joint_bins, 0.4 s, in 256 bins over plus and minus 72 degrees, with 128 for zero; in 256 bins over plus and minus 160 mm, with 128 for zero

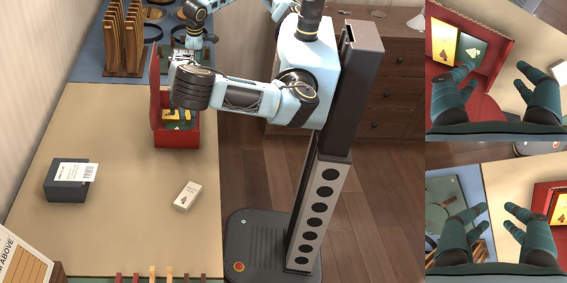R joints 117 66 -122 118 92 -83 -44, 418 -292 962, 0 -9 -100, -5 99 -9, 26, tips 19 -21 131, 19 21 131, -19 21 131, -19 -21 131. L joints 109 24 -113 110 101 -70 22, 401 42 947, 1 0 -100, -52 86 -1, 67, tips 19 41 131, 19 -42 131, -19 -41 131, -19 41 131. Torso joints 702. Base. Camera 198 1117 1803, 7 -75 -66, -99 -13 5

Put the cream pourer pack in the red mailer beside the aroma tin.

128 128 128 128 128 128 128 59 128 128 128 128 128 128 128 128 128 128 128 128 138 169 114 153 119 125 144 154 128 128 128 128 128 128 128 128 128 128 128 128 128 128 128 128
